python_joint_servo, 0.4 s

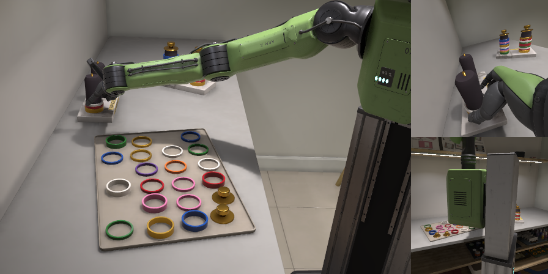R joints 18 60 42 -76 149, 289 -840 867, 21 -68 -71, -95 -30 0, 44, tips 15 6 125, 15 86 125, 6 44 74, -10 40 65. Torso joints 657. Base. Camera 1078 283 1450, -68 -57 -47, -66 75 5
arm.servo_j([0.321, 1.055, 0.725, -1.324, 2.605])
arm.gripper.move(0.044)
arm.move_thumb(0.015, 0.006, 0.125)
arm.move_index(0.015, 0.086, 0.125)
arm.move_middle(0.006, 0.044, 0.074)
arm.move_ring(-0.010, 0.040, 0.065)
torso.move(0.657)
base.move(0.000, 0.000, 0.000)

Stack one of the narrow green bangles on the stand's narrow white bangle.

arm.servo_j([0.347, 1.059, 0.837, -1.587, 2.671])
arm.move_index(0.015, 0.087, 0.125)
arm.move_middle(0.006, 0.043, 0.074)
arm.move_ring(-0.010, 0.040, 0.066)
